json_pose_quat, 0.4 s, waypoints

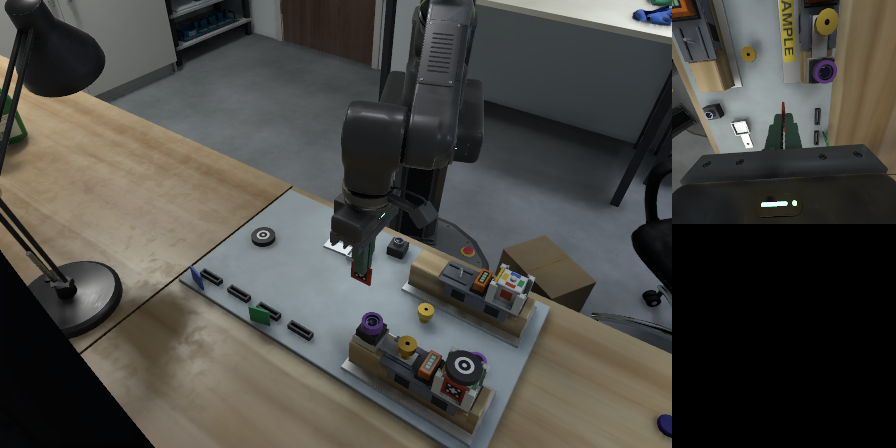R 671 -65 891, 0 -1 -100, 93 -37 0, 3. Base. Camera 1187 1 1425, -73 -15 -66, -22 98 2
{"arm": {"position": [0.671, -0.065, 0.891], "rotation": [0.002, 0.827, 0.562, -0.002], "gripper": 0.003}, "base": [0.000, 0.000, 0.000]}

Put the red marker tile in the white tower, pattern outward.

{"arm": {"position": [0.651, 0.099, 0.915], "rotation": [0.002, 0.829, 0.559, -0.002], "gripper": 0.005}}
